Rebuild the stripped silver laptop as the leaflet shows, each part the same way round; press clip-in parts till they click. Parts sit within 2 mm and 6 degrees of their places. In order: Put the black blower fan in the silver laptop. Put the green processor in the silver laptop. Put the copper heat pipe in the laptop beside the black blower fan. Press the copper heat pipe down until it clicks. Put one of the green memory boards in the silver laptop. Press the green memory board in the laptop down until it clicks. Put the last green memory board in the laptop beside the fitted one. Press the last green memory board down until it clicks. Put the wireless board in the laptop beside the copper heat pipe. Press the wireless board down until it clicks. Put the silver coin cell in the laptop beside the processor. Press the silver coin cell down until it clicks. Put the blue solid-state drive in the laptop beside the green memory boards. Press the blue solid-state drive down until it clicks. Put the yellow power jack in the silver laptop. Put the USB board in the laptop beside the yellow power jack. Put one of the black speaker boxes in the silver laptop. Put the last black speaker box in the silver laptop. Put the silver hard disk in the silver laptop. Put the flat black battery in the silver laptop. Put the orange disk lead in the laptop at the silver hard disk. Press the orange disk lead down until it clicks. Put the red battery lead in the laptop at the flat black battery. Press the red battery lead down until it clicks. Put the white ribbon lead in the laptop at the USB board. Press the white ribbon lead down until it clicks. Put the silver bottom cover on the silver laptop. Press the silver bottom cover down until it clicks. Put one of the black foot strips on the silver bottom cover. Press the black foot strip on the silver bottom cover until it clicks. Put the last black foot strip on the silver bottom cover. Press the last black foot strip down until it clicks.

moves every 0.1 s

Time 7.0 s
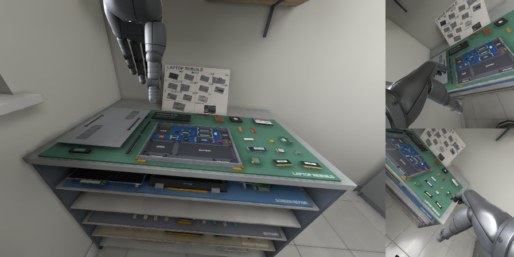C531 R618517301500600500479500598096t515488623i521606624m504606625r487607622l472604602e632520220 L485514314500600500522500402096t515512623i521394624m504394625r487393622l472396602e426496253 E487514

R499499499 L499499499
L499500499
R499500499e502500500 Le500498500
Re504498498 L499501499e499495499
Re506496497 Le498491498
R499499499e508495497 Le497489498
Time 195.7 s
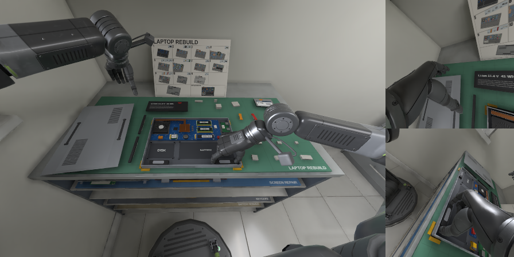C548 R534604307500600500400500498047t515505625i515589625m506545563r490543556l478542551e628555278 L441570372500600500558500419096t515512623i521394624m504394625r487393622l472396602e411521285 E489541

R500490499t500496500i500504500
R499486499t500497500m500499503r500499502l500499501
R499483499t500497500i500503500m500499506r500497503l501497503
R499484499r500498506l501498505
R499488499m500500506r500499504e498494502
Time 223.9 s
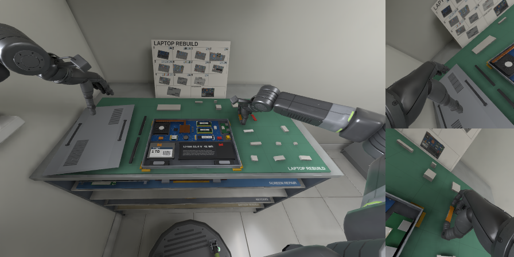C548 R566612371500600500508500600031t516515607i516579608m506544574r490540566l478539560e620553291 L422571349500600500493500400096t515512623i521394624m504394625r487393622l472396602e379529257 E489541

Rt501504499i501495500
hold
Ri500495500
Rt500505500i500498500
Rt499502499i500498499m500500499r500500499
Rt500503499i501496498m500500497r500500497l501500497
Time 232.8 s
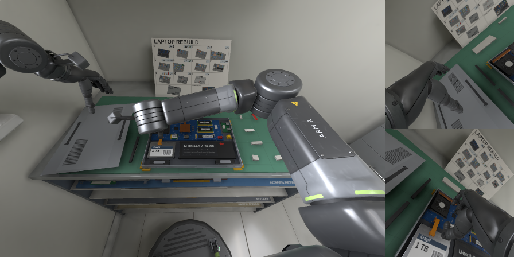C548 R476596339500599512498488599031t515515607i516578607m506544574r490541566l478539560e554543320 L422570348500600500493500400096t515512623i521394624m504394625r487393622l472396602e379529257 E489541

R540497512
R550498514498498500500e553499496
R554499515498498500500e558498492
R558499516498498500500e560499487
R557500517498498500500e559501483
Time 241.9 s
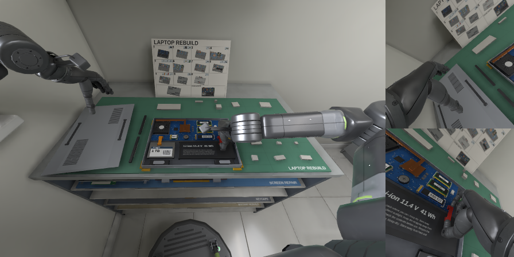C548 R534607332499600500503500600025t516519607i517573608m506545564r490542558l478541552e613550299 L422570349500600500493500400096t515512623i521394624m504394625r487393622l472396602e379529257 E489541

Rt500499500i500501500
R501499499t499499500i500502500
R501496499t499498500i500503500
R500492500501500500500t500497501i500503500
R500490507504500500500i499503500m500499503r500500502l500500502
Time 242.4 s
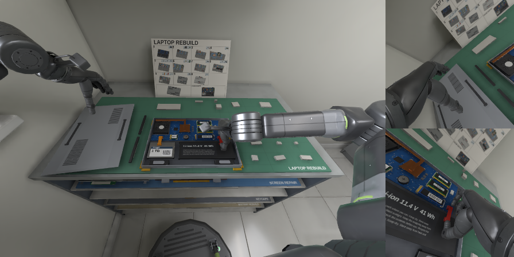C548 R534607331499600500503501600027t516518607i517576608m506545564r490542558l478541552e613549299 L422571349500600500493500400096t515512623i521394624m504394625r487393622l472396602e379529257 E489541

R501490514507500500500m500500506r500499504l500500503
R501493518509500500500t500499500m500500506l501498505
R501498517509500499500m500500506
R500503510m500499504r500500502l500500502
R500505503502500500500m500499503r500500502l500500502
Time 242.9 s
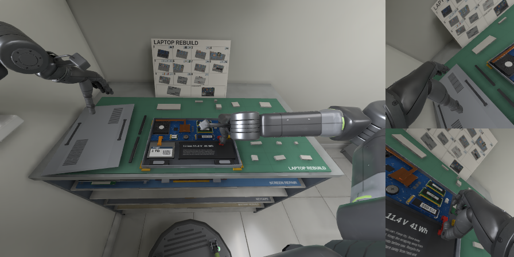C548 R535604339500599512503488599031t516515607i516578607m506544572r490541562l479540557e612550299 L422570349500600500493500400096t515512623i521394624m504394625r487393622l472396602e379529257 E489541

R500509499e499501501
R501512499m500500501r500500502
R501515499r500500502
R501518500l500500501
R502519500r500499501
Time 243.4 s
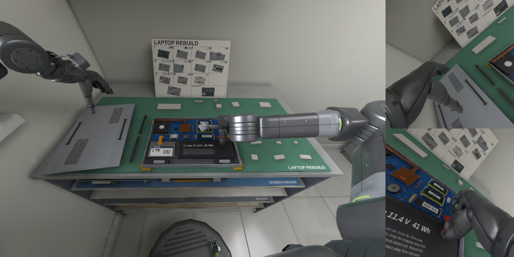C548 R534606340499599512503488599029t514517606i516578607m506543574r490541565l479539559e612550301 L422570349500600500493500400096t515512623i521394624m504394625r487393622l472396602e379529259 E489541

R503518501
R503511502t503497501
R503503502t504496501
R503495502t504496501
R502487500t503496501
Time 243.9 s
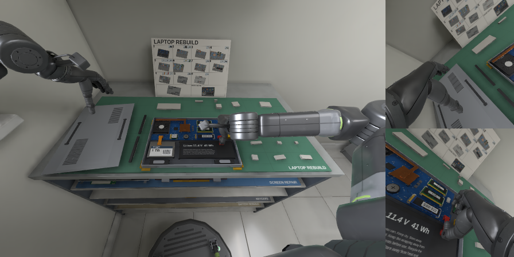C548 R534605339500599510503490599030t516515607i516578607m506543574r490540566l478539560e612550299 L422570349500600500493500400096t515512623i521394624m504394625r487393622l472396602e379529257 E489541

R501481499
R500479498t499501500
R500483498
R500488499t498502499
R501493499
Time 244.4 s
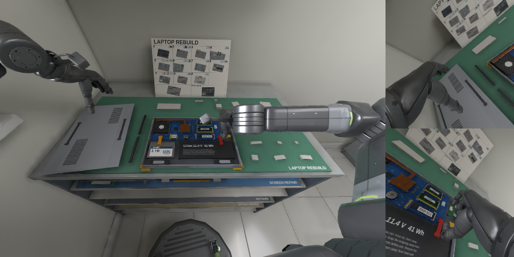C548 R535598339500599512503488599031t517515607i516578607m506543574r490540566l478539560e613547299 L422570348500600500493500400096t515512623i521394624m504394625r487393622l472396602e379529257 E489541

hold
R500499499
hold
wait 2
R505497500500505500500e497495501 L505502496500496500500
R510496502499511500500 L511506492500491500500
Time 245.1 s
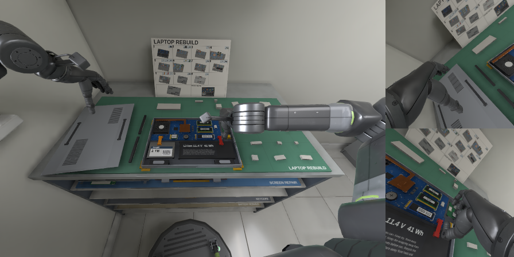C548 R535597339500599512505488599030t516516607i516578607m506543574r490540566l478539560e613546299 L422570348500600500494500400096t515512623i521394624m504394625r487393622l472396602e379529257 E489541

R518496504498520500500 L519514486500484500500
R525497506498528501500 L526523482500479500500e507493508
R531498508497535501500 L532529478500474500500
R534499509497539501500 L535532477500471500500
R535500509497541501500e492495506 L534532477500471500500
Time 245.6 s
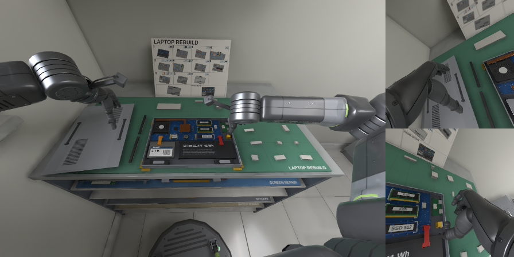C548 R548596343503600507552493585030t516516607i516578607m506543574r490540566l478539560e610546301 L435582339500600500531500405096t515512623i521394624m504394625r487393622l472396602e383526263 E489541

R536500508497541502500e493483503 L529529480500474500500
R536499508498541502500e496474500 L522522484500480500500
R536500508498541502500e496472499 L515515488500486499500
R533505507499538502500e495478500 L508507493500493499500
R530510507499534502500e496490501
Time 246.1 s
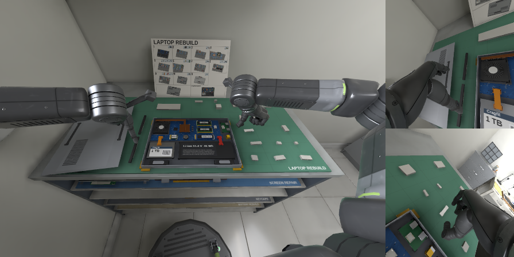C548 R565598347501600501595499532030t516516607i516578607m506543574r490540566l478539560e608536301 L445593332500600500558500419096t515512623i521394624m504394625r487393622l472396602e392527274 E489541

R520515504499523501500e498501502
R509517502500511501500
R502512500
hold
hold
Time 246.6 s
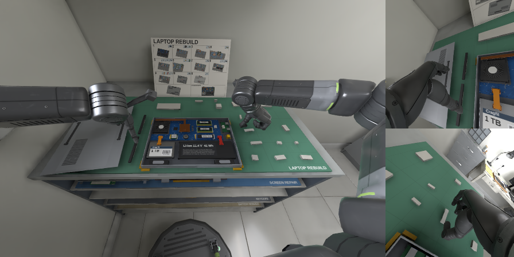C548 R571604348499600500599501511030t516516607i516578607m506543574r490540566l478539560e608537301 L445592332500600500559500419096t515512623i521394624m504394625r487393622l472396602e392527274 E489541

hold
hold
hold
R499499498 L498500499
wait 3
R499506499
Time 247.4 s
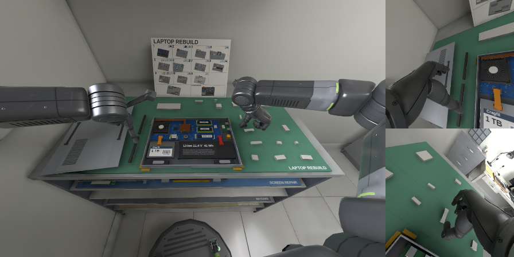C548 R571604348499600500599500511030t516516607i516578607m506543574r490540566l478539560e608537301 L445592332500600500559500419096t515512623i521394624m504394625r487393622l472396602e392527273 E489541

R499514499500500499500
R499517499
R500514499
R500508499
L500499499
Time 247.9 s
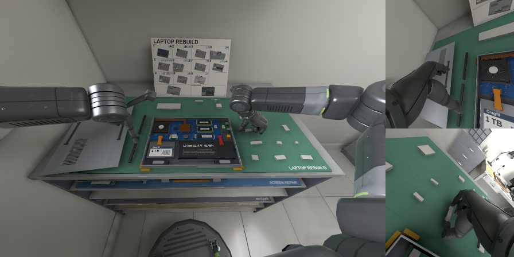C548 R570610348500600500599500511030t516516607i516578607m506543574r490540566l478539560e607540302 L445593332500600500559500419096t515512623i521394624m504394625r487393622l472396602e392527273 E489541

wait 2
Rt500502499i500497500
Rt501505499i501495500
hold
Rt501505500i501495500
Rt500500501i500499500
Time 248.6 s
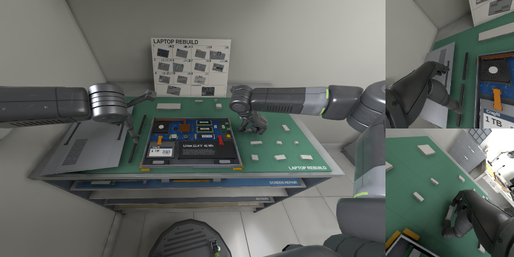C548 R570611348500600500599500511024t516519606i517574608m506543574r490540566l478539560e607540303 L445593332500600500559500419096t515512623i521394624m504394625r487393622l472396602e392527274 E489541

Rt500502500i500497499m500500498r500501498l501500498
Rt500503499m500500497r500500497
Rt500504499i500496499m500500497l501500497
Rm500500497r500500497
Rm500500497r500500497l500500498
Rm500500497l500500498
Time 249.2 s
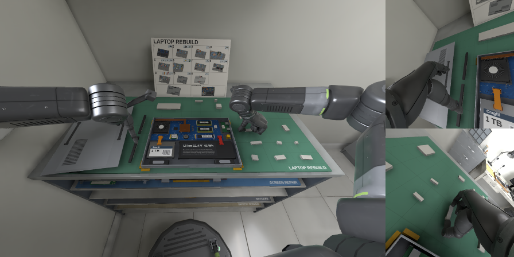C548 R570610348500600500599500511024t516520606i516574608m506543570r491540562l479540556e607540303 L445593332500600500559500419096t515512623i521394624m504394625r487393622l472396602e392527274 E489541

Rm500500497r500500497l500500498
R500496499
R500490499m500500497r499501498l500501498
R494483499500501500500
R485477500
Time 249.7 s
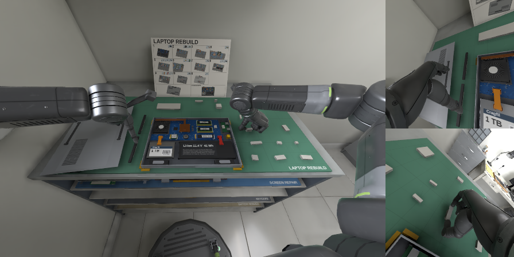C548 R570607348500600500599500511024t516520607i516574608m506543565r490541558l479540553e607539302 L445593332500600500559500419096t515512623i521394624m504394625r487393622l472396602e392527273 E489541

R471477501500502500500m500501499r500501499l500501499e476482513
R458482503500503500500e462476519
R449489504500504500500e451475522
R446495504500505500500e447485522
R450499503500505500500e453494518
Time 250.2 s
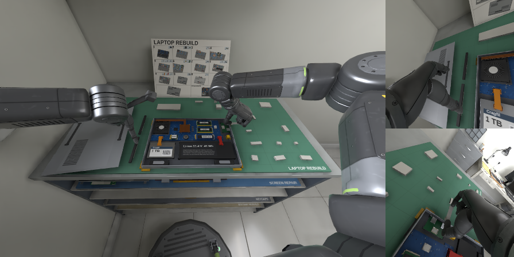C548 R550601350500600500600500505025t516520607i516574608m506544564r490542557l478541552e589530311 L445593333500600500559500419096t515512623i521394624m504394625r487393622l472396602e392527274 E489541

R456505502500504501500e459503515
R469509501e466499510
R483513500e477500506
R494512500e489501503
R499506500
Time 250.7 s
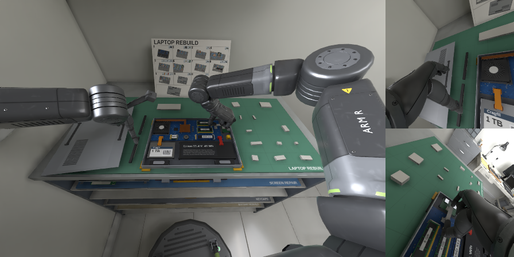C548 R536606351500600500600500502025t516520607i516574608m506544564r490542557l478541552e575530316 L445593332500600500559500419096t515512623i521394624m504394625r487393622l472396602e393527274 E489541

R501502499500501500500
hold
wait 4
R501499499
hold
R501499499
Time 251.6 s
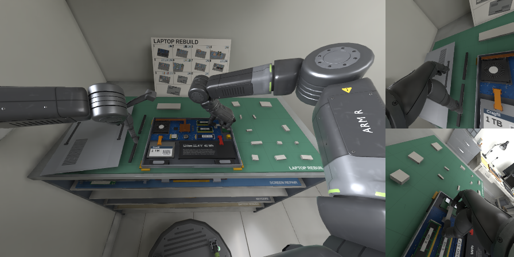C548 R537606351500600500600500501025t516520607i516574608m506544564r490542557l478541552e574529316 L445592332500600500559500419096t515512623i521394624m504394625r487393622l472396602e392527273 E489541

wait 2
R500500499
R500502499500499500500
R500502499
R500502499
R500502499
